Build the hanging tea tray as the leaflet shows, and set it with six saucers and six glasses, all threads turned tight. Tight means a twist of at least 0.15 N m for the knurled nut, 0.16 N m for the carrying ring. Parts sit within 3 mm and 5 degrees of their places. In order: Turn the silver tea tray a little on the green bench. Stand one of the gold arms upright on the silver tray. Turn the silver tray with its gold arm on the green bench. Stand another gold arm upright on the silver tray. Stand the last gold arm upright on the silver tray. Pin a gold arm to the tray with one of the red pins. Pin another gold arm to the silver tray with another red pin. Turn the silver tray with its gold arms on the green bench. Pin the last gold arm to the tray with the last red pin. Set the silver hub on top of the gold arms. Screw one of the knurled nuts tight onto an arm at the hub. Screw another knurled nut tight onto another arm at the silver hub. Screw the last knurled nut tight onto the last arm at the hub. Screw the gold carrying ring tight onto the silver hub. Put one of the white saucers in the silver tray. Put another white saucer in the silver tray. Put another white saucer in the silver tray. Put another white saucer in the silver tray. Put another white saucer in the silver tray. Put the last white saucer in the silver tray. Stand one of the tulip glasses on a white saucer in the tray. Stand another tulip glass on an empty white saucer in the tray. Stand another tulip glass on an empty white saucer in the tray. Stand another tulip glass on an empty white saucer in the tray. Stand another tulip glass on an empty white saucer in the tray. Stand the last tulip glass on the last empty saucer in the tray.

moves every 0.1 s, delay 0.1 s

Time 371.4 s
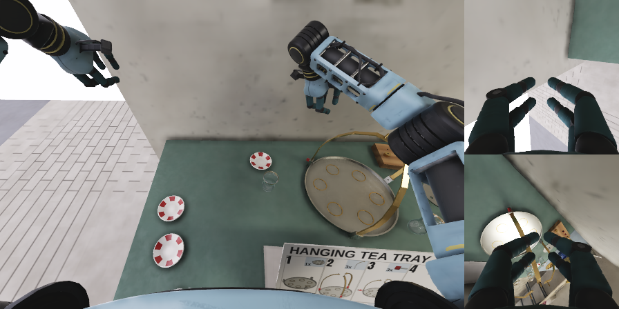C552 R577586363557582509562450561005t519489631i519511631m481518631r481481631e588554295 L420558357499576565500565424017t519517631i519483631m481483631r481517631e384552264 E500552

B500489500
B500477500
B500464499
B500453498
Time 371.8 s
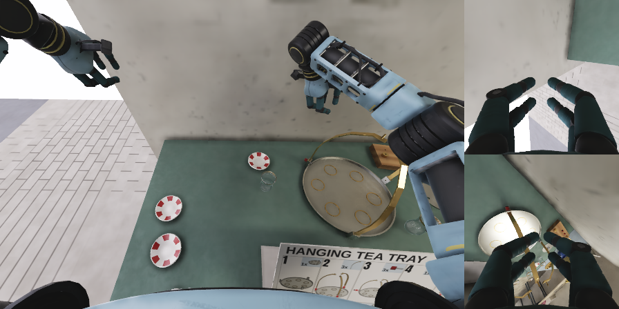C552 R578586363557581509561450561005t519489631i519511631m481518631r481481631e590554295 L420558357500576565501565424017t519517631i519483631m481483631r481517631e386552264 E500552

B500444498
B501438499
B501435499
B500434499
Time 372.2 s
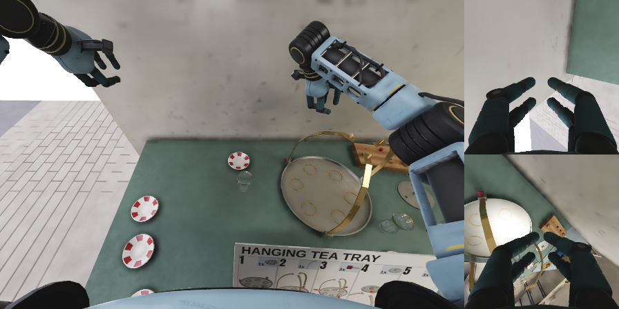C552 R578586363557582509562450561005t519489631i519511631m481518631r481481631e592554295 L420558357499576565500565424017t519517631i519483631m481483631r481517631e388552265 E500552

B500436498
B500440498
B500447498
B500455499
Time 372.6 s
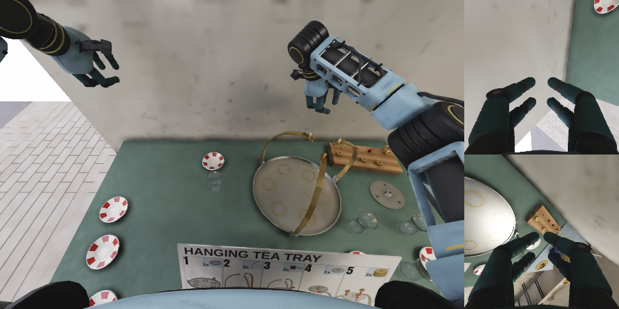C552 R577586363557582509562450561005t519489631i519511631m481518631r481481631e587554295 L419557357499576565500565424017t519517631i519483631m481483631r481517631e384552264 E500552

B501466500
B500478500
hold
hold
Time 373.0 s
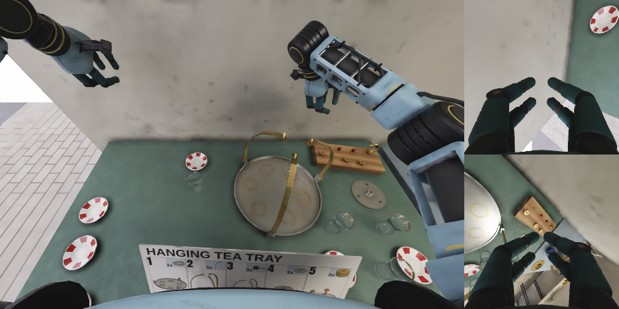C552 R576587363557582509562451561005t519489631i519511631m481518631r481481631e586554295 L419557357499576565500565424017t519517631i519483631m481483631r481517631e383552264 E500552

hold
hold
hold
hold
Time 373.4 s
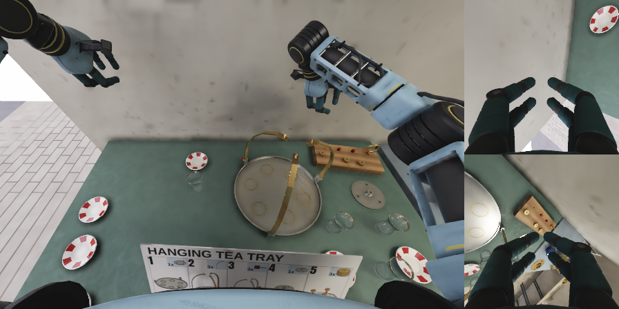C552 R577586363557582509562450561005t519489631i519511631m481518631r481481631e588554295 L420558357500576565500565424017t519517631i519483631m481483631r481517631e385552264 E500552

hold
hold
hold
R502499499503501502500t500492500i500508500m500501500r500499500e504499498
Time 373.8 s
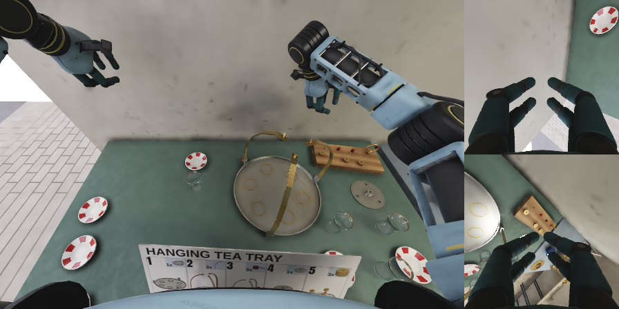C552 R577586363557582509562450561005t519489631i519511631m481518631r481481631e587554295 L420558357499576565500565424017t519517631i519483631m481483631r481517631e384552264 E500552

R505500500508501506500e514496495
R510500502515502511500e527498487
R515500504521503516500
R523500507528504522500
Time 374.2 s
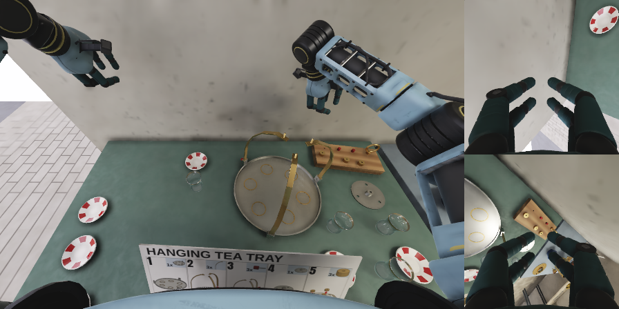C552 R578586364553584514565449557019t519482631i519517631m481519631r481481631e592553293 L420558357499576565500565424017t519517631i519483631m481483631r481517631e384552264 E500552

R529500510533505526500
R537502513536506528500
R543504515537506528500
R547509516537506528500
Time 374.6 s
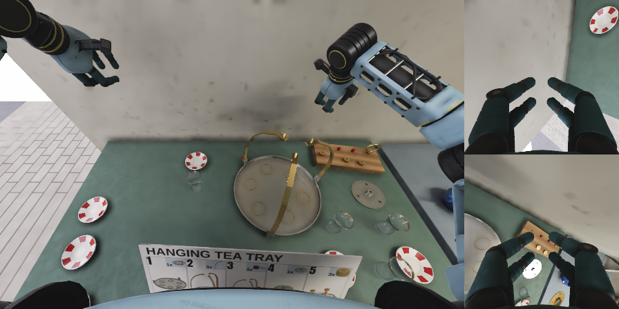C552 R584587367535586537578452540021t519481631i519519631m481519631r481481631e608557282 L420557357499576565500565424017t519517631i519483631m481483631r481517631e384552264 E500552

R549516515537506527500
R550528511535506526500
R549539506533505524500
R546551499529504521500
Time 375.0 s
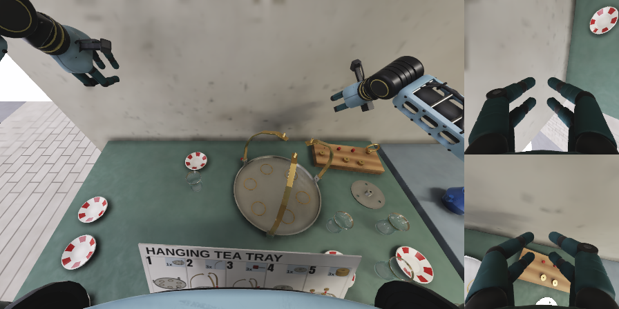C552 R600592374512570571594470514021t519481631i519519631m481519631r481481631e621562264 L419557357499576565500565424017t519517631i519483631m481483631r481517631e384552264 E500552

R542559494526503518500
R536566490522502515500
R528570487518501513500
R521569486513500510500
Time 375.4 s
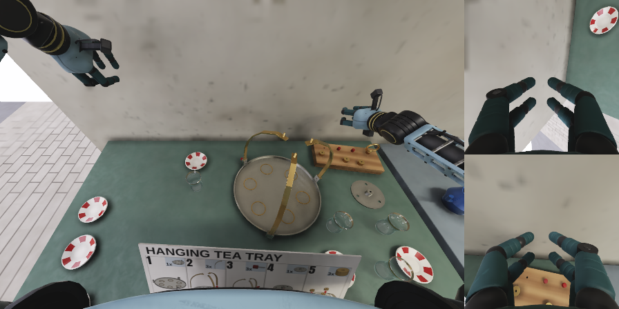C552 R614608375503547588599489502021t519481631i519519631m481519631r481481631e625567252 L419557357499576565500565424017t519517631i519483631m481483631r481517631e384552265 E500552

R517566485509501507500
R514557487506501505500
R510546490
R506532494
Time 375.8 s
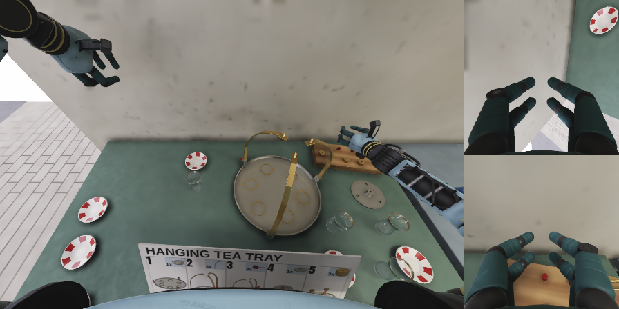C552 R620629372499536593600499502021t519481631i519519631m481519631r481481631e621582248 L419557357499576565500565424017t519517631i519483631m481483631r481517631e384552265 E500552

R502520497501501500500
R500510498
hold
hold
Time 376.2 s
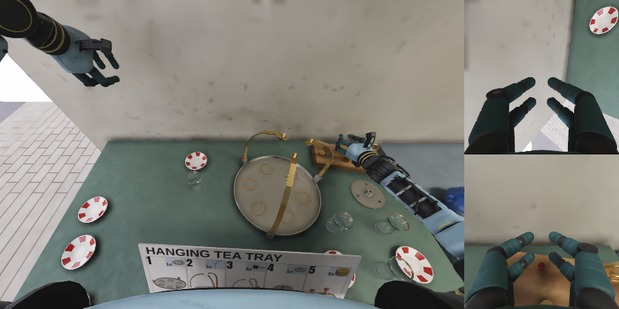C552 R621637370499534594600500501021t519481631i519519631m481519631r481481631e617589248 L419557357499576565500565424017t519517631i519483631m481483631r481517631e384552265 E500552

R500500499
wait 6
R499499499
hold
hold
R499501499
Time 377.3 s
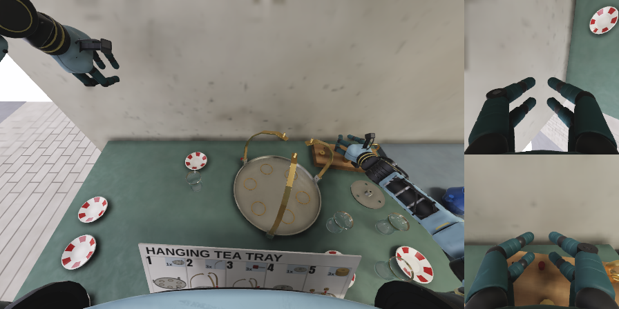C552 R621638370499534594600500501021t519481631i519519631m481519631r481481631e617590248 L419557357499576565500565424017t519517631i519483631m481483631r481517631e384552265 E500552

R499503499
R499506499
R499509498
R499511498
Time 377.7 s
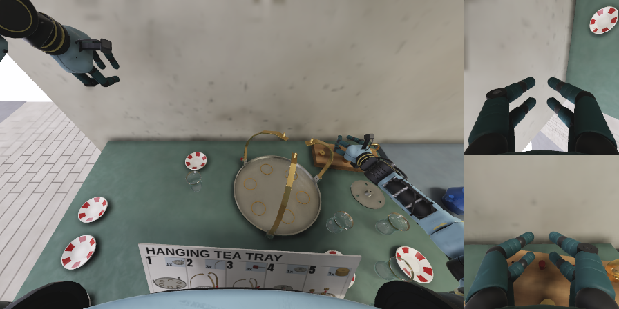C552 R621639370499534594600500501021t519481631i519519631m481519631r481481631e616591248 L419557357499576565500565424017t519517631i519483631m481483631r481517631e384552265 E500552

R500512498
R500510499
R500508499
R500505499
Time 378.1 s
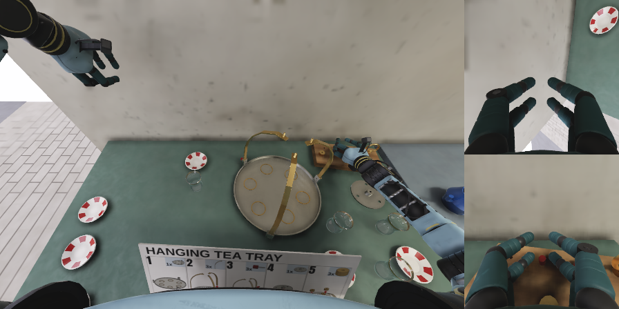C552 R621643370499534594600500501021t519481631i519519631m481519631r481481631e614593248 L419557357499576565500565424017t519517631i519483631m481483631r481517631e384552265 E500552

R500503499
hold
hold
R499500499
hold
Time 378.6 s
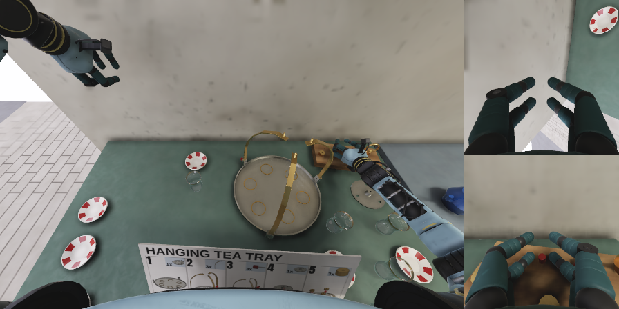C552 R621644370499534594600500501021t519481631i519519631m481519631r481481631e613594249 L419557357499576565500565424017t519517631i519483631m481483631r481517631e384552265 E500552

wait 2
Rt500508500i500492500m500491500r500509500
R500499499
Rm500491499r500509499
Rm500492499r500508499
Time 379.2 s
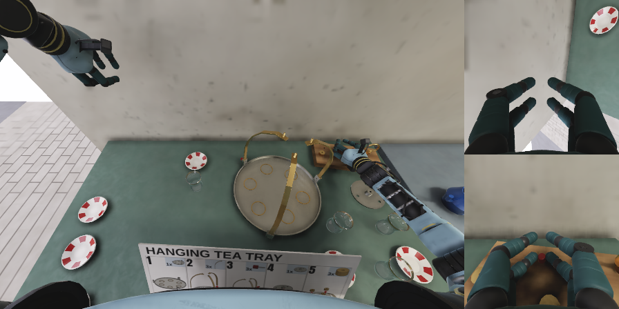C552 R621644370499534594600500501011t519486631i519514632m481514631r481486631e613594249 L419557357499576565500565424017t519517631i519483631m481483631r481517631e384552265 E500552

Rm500489497r500511497
hold
Rr500510497
hold
hold
